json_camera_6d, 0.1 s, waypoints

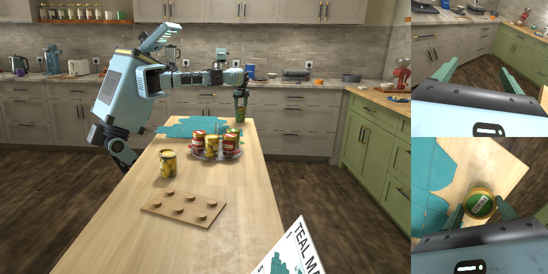R 240 -201 1990, -1 95 32, 80 -19 57, 71. L -153 -489 2369, 78 8 62, 59 27 -76, 94. Base. Camera 553, 1 -95 -32
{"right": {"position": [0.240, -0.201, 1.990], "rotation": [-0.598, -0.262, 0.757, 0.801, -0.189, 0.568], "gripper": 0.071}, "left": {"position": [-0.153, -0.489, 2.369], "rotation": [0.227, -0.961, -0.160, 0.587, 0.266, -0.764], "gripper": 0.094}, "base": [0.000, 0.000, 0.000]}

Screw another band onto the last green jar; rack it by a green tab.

{"right": {"position": [0.240, -0.199, 1.990], "rotation": [-0.161, -0.325, 0.932, 0.987, -0.047, 0.154], "gripper": 0.058}, "left": {"position": [-0.152, -0.489, 2.369], "rotation": [0.227, -0.961, -0.160, 0.587, 0.266, -0.764], "gripper": 0.094}, "base": [0.000, 0.000, -0.001]}
